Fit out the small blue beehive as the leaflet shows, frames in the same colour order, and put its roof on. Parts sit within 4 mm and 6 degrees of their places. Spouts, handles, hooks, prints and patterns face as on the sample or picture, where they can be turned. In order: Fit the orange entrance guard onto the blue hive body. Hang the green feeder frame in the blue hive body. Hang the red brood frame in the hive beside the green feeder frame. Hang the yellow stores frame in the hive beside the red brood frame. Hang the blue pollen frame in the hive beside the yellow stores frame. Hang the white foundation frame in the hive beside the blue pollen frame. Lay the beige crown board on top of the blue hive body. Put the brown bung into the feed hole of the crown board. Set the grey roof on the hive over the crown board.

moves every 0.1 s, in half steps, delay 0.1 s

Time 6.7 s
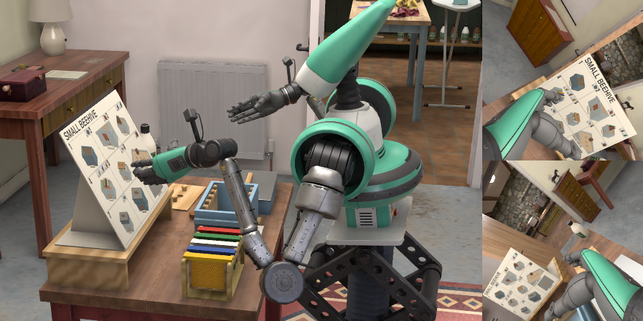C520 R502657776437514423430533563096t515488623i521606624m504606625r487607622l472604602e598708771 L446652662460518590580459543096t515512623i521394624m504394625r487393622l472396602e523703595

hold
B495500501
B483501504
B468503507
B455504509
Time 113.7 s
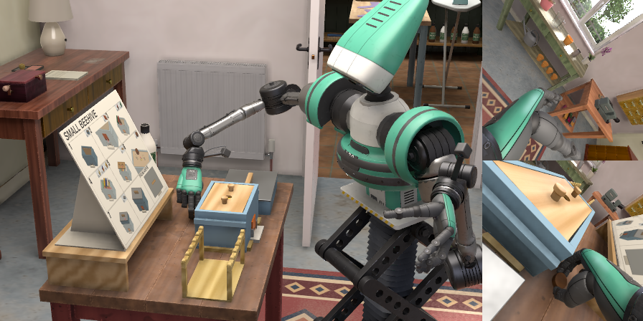C520 R465729743495600499501499400025t515527624i524566626m506567625r490540563l479539557e529658815 L579652550408517464460459582096t515512623i521394624m504394625r487393622l472396602e635708624

R501446498l501500498
R503432499t501513497r500500497l500500498
R504422498500498500500r500500497l500500498
R506420494500496500500t502514497l500500498
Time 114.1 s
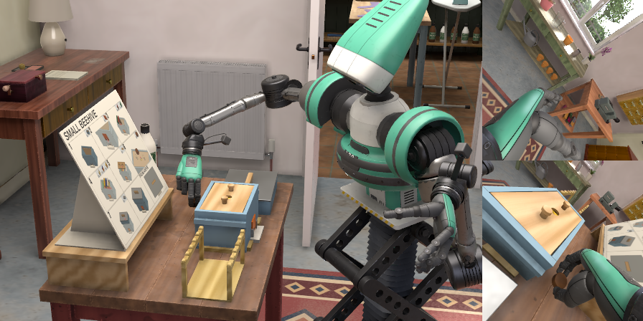C520 R465717743495600499501500400025t515527624i524566626m507567625r490540560l479539554e530653816 L579652550408517464460459582096t515512623i521394624m504394625r487393622l472396602e635708624

R508420491500494500500r500501497l500501498
R512418489499490497500
R519418481499486497500
R526420474500480500500t502515496i498491498m499494498r499501499l500501499
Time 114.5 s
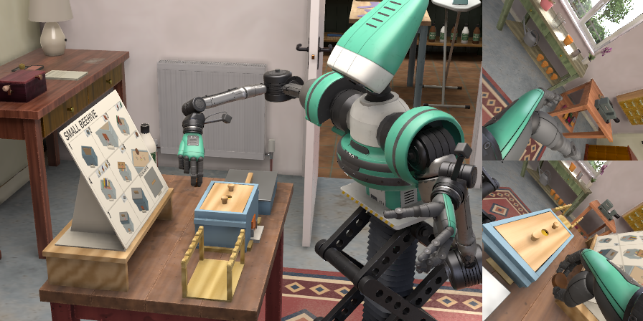C520 R468700741495600499508499400025t515527624i524566626m507567625r490541557l479540552e530649817 L579652550408517464460459582096t515512623i521394624m504394625r487393622l472396602e635708624

R532430468500474500500t502516495i498490497m499493497
R538444463501470498500t502517495l500501499
R541462458501468498500r500501499
R544476454500466500500m500493498
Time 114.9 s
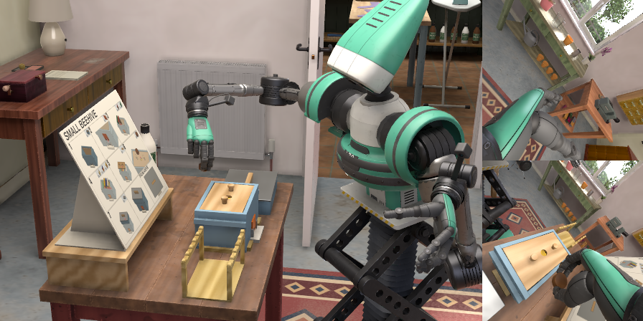C520 R475686734495600498528500404024t515527624i524566626m506567625r490542557l478542551e527652814 L579652550408517464460459582096t515512623i521394624m504394625r487393622l472396602e635708624

R545488455498466499500r500501499
R544498457498468499500
R540508459500468500500
R538522463501470498500
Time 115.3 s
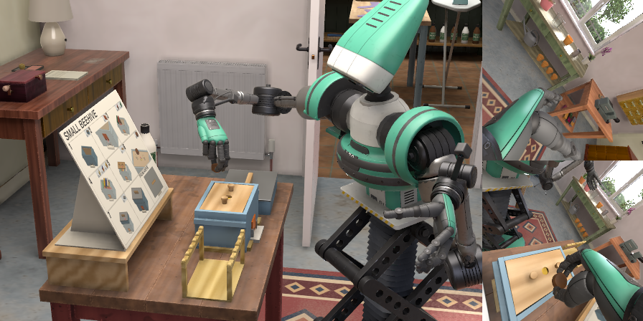C520 R485684724495600497551499414024t515527624i524566626m506567625r490543556l478542551e521659808 L579652550408517464460459582096t515512623i521394624m504394625r487393622l472396602e635708624

R532538468501474498500e488520482
R524556477500482500500e497516491
R513556487500490500500
R508546495
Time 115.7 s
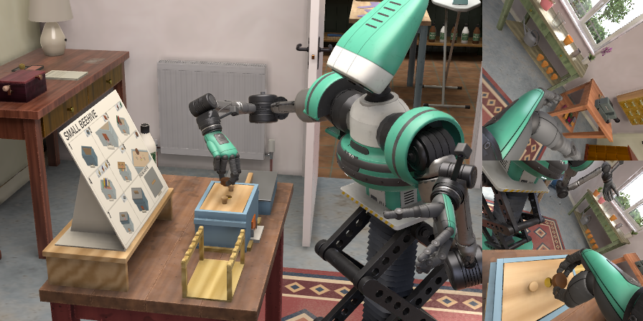C520 R491693718496600497564500424024t515527624i524566626m506567625r490543556l478542551e518665804 L579652550408517464460459582096t515512623i521394624m504394625r487393622l472396602e635709624

R501530498
R500516500
hold
hold
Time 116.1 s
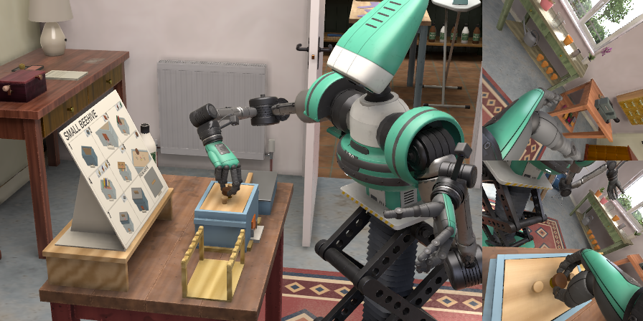C520 R492699718497600496565500424024t515527624i524566626m506567625r490543556l478542551e519667804 L579652550408517464460459582096t515512623i521394624m504394625r487393622l472396602e635708624

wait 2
R502506504497498501500
R503512507
R501512506
R499510502
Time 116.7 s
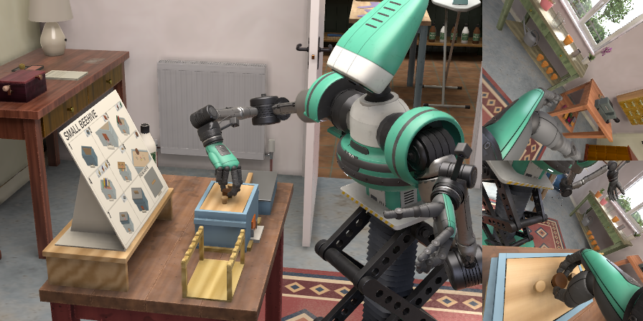C520 R492700718496600495566499425024t515527624i524566626m506567625r490543556l478542551e520666805 L579652550408517464460459582096t515512623i521394624m504394625r487393622l472396602e635708624

hold
R500504500
R500504500
hold
hold
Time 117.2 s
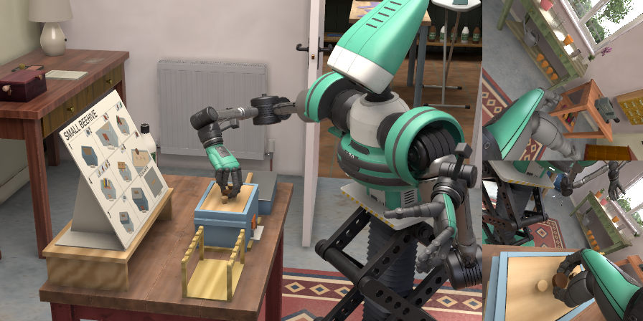C520 R492701719496600495566499425024t515527624i524566625m506567625r490543556l478542551e520666805 L579652550408517464460459582096t515512623i521394624m504394625r487393622l472396602e635708624

R500504500t501509498i499495499m500497499
Rt500501500i500500501m500499500
Rt500499500i500501500m500501500
Rt500498500i500501500m500502500
Rt500498500i500502499m500502500
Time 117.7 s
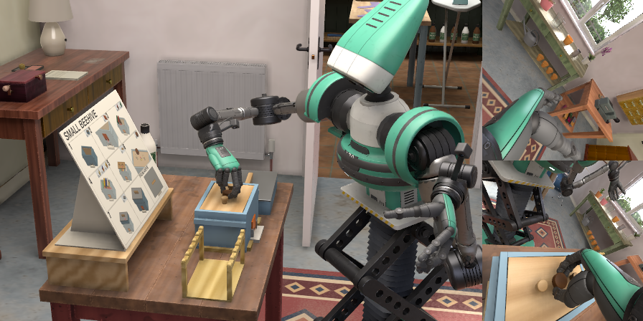C520 R492701718496600495566499425027t515525624i524567626m506568625r490543556l478542551e520666805 L579652550408517464460459582096t515512623i521394624m504394625r487393622l472396602e635708624

Rt500498500i500503500m500503500
Rt500496500i500506500m500504500r500500503l500499503
Rt500497500i500507500r500499504
Rr500498507l501498506
Ri500504500
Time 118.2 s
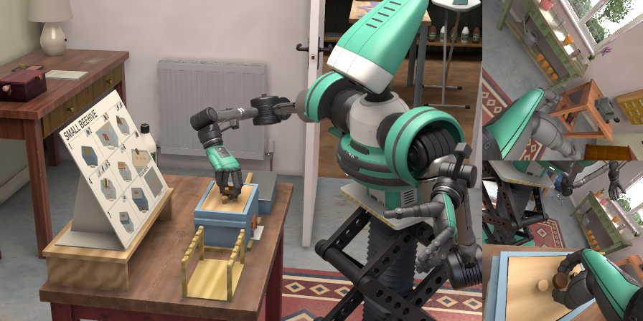C520 R492702719496600495566499425035t515521624i524572625m506572625r490542558l478541553e520666805 L579652550408517464460459582096t515512623i521394624m504394625r487393622l472396602e635708624

R500492500r500501504l500500503
R500478500501498498500r500500502l500500502
R499472497502498497500i500499500r500500502l500500502
R498476496506500494500i500498500
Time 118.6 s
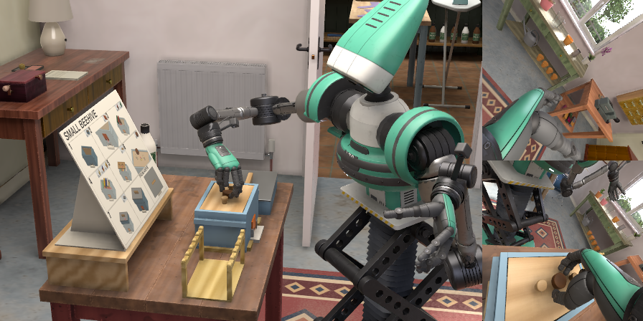C520 R492700719497600495566499425038t515521624i524575625m506573625r490542564l478540558e519666805 L579652550408517464460459582096t515512623i521394624m504394625r487393622l472396602e635708624

R498486496i500497500
R497494498502500497500i500498500r500499501
R500498500
hold
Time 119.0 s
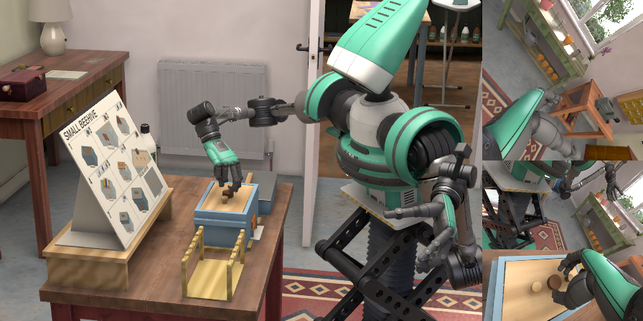C520 R491696718500600498566499425037t515521624i524573625m506573625r490541565l478540559e517667802 L579652550408517464460459582096t515512623i521394624m504394625r487393622l472396602e635708624

hold
Rt500505500i500495500m500496500
hold
Rt500505500i500495500m500496500
Rt500504500i500495500m500496500
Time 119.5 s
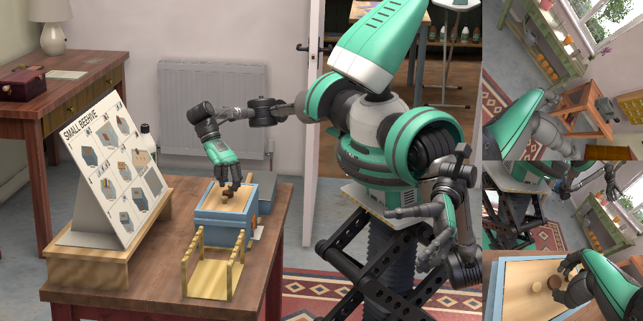C520 R491696718500600498566499425030t515524624i524569625m506570625r490540566l478540559e517667802 L579652550408517464460459582096t515512623i521394624m504394625r487393622l472396602e635708624

Rt500504500i500495500m500496500
Rt500504500i500495500m501496500
Rt500504500i500495500m501496500
Rt500504500i500495500m500496500
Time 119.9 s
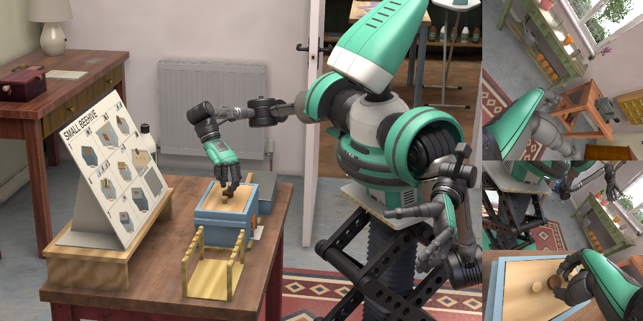C520 R491696718500600498566499425020t515529624i524563625m506565625r490540566l478540559e517667802 L579652550408517464460459582096t515512623i521394624m504394625r487393622l472396602e635708624

Rt500504500i500494500m500495500
Rt500504500m500495500
Rt500504500m500495500
Rt500501500m499500500
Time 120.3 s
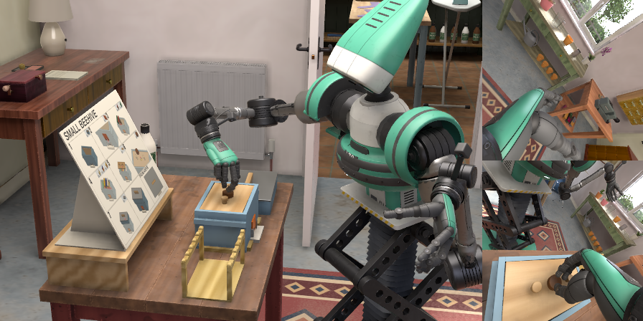C520 R491696718500600498566499425010t515533624i524557626m506560625r490540566l478540559e517667802 L579652550408517464460459582096t515512623i521394624m504394625r487393622l472396602e635708624

Rt500506498i499496499m500497499r500500499
Rt500502500i500499500m500498500r500500501
R500506500t500504499i500498499m500498499r500501500
R500516500t501509497i499496498m500496498r500501498l501500498
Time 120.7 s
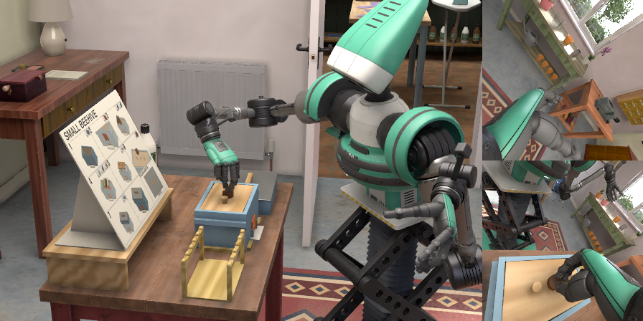C520 R491696718500600498566499425002t516538623i523554625m506557625r490540566l478540559e517667802 L579652550408517464460459582096t515512623i521394624m504394625r487393622l472396602e635708624

R500524500t500500501i500502500m500500501r499500500l501499501
R500524500t499497501r500499501
R500524500t500498501i500502501m500502501l500500501
Rt500502499i500499500m500499499r500500498l500501498
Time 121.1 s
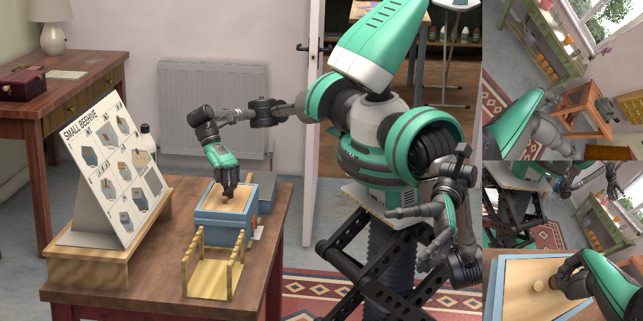C520 R491699718500600498566498425000t516542623i523553624m506555625r490540566l479539559e518668802 L579652550408517464460459582096t515512623i521394624m504394625r487393622l472396602e635708624

R499518502t500504499i500498500m500498499r500500497l501500497
R499502502i500499500m500498499r500500497l501500497
R499484502t500504499r500500497l501500497
R499464502t500502499r500500497
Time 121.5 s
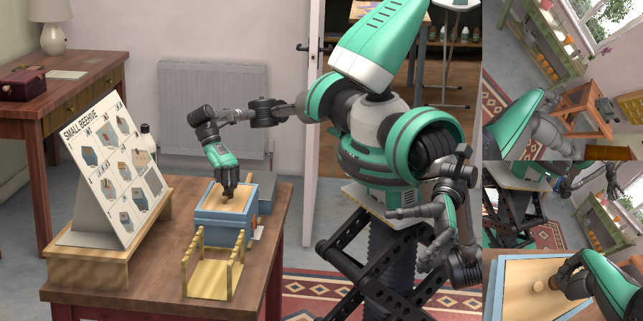C520 R492699718500600498566499425000t515543623i523552624m506553624r490540564l479539557e517668802 L579653550408517464460459582096t515512623i521394624m504394625r487393622l472396602e635709624

R502454501t500495502i501503501m500503502r500500502l500500503
R503456499r500500502l500500504
R501468498r500500502
R498484499i500501500r500500502
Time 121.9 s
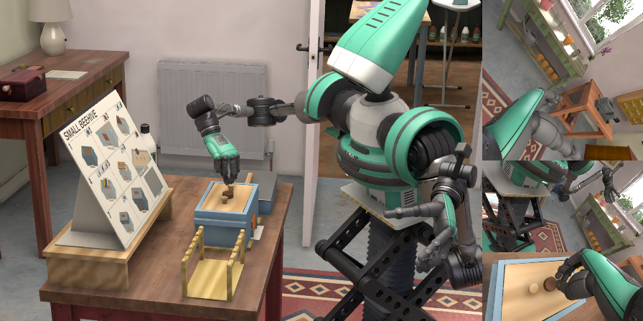C520 R492690718500600498566499425001t515540624i524555625m506555625r490540564l479539558e516667801 L579652550408517464460459582096t515512623i521394624m504394625r487393622l472396602e635708624

R499494502
hold
R500498500r500501501
hold
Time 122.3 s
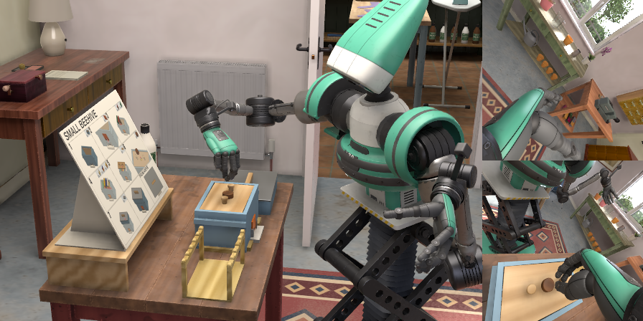C520 R491688718500600498566499425003t515538625i524556625m506556626r490540566l479539559e515666800 L579652550408517464460459582096t515512623i521394624m504394625r487393622l472396602e635708624

R500500500
hold
hold
B499501495
B496503481
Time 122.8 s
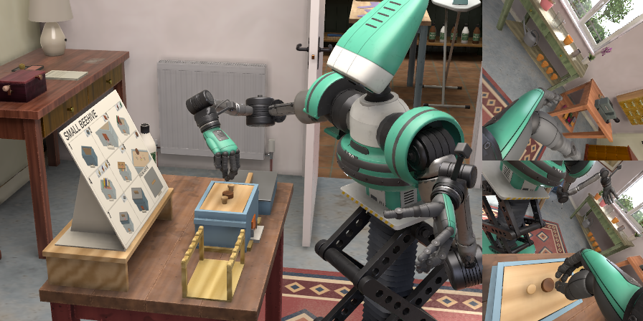C520 R491688718500600498566499425003t515538625i524556625m506556626r490540566l479539559e515666800 L579652550408517464460459582096t515512623i521394624m504394625r487393622l472396602e635708624

B491505463
B488507449
B487508444
B488508447
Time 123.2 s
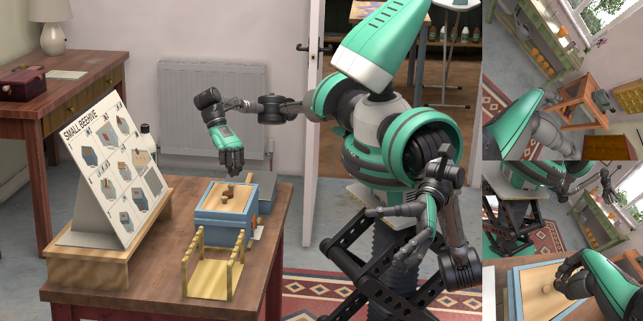C520 R496688728500600498559499419003t515538625i524556625m506556626r490540566l479539559e528666808 L567652553405517474469459586096t515512623i521394624m504394625r487393622l472396602e630708620

B490507457
B494504474
hold
hold
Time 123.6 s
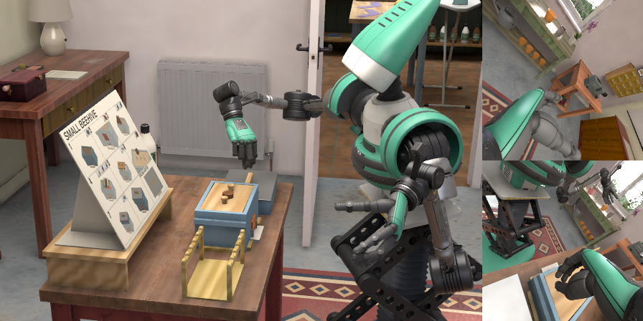C520 R505688741500600498548499412003t515538625i524556625m506556626r490540566l479539559e547666816 L552652558403517486480459589096t515512623i521394624m504394625r487393622l472396602e624708617

hold
hold
hold
hold
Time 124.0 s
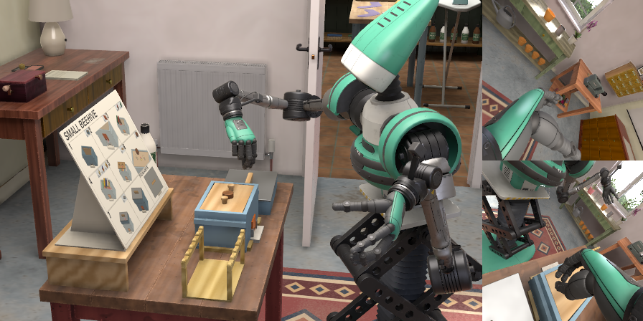C520 R504688741500600498548499412003t515538625i524556625m506556626r490540566l479539559e547666816 L552652558403517486480459589096t515512623i521394624m504394625r487393622l472396602e624708617

Rt500493502i501510502m500503501
Rt498471502i502534501m501522502r499500511l500499504
Rt498449496i501557492m500549497r497520539l499503525
Rt500438483i498556484m498559488r494560547l495534545
